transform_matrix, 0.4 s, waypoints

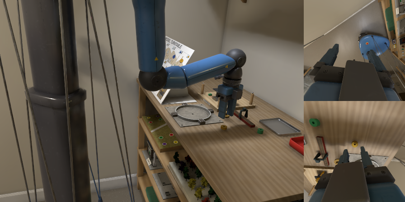R 299 -466 929, 0 0 -100, -84 55 0, 38. L 338 416 974, 0 0 -100, 0 -100 0, 94. Base. Camera -678 -551 1367, 85 36 -39, 40 -92 4
right matrix: -0.550 -0.835 -0.002 0.299 -0.835 0.550 0.003 -0.466 -0.001 0.003 -1.000 0.929; gripper: 0.038
left matrix: 1.000 -0.001 0.000 0.338 -0.001 -1.000 0.002 0.416 0.000 -0.002 -1.000 0.974; gripper: 0.094
base: 0.000 0.000 0.000

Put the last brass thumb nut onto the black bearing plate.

right matrix: -0.544 -0.839 -0.005 0.295 -0.839 0.544 0.002 -0.466 0.001 0.005 -1.000 0.876
left matrix: 1.000 0.000 0.000 0.338 0.000 -1.000 0.002 0.416 0.000 -0.002 -1.000 0.974
